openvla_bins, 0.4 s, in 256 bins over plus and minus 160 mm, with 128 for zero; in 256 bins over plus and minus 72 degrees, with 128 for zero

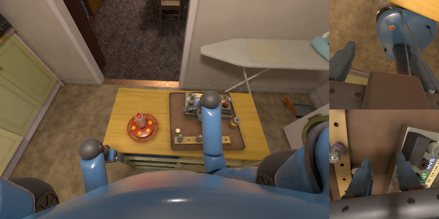R 178 35 764, -2 33 95, -29 -91 31, 41. L -261 252 685, 0 50 86, 100 -8 5, 94. Base. Camera 836, 0 -50 -86

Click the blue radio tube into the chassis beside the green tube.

84 178 114 126 98 55 110 128 128 128 128 128 128 255 128 128 128
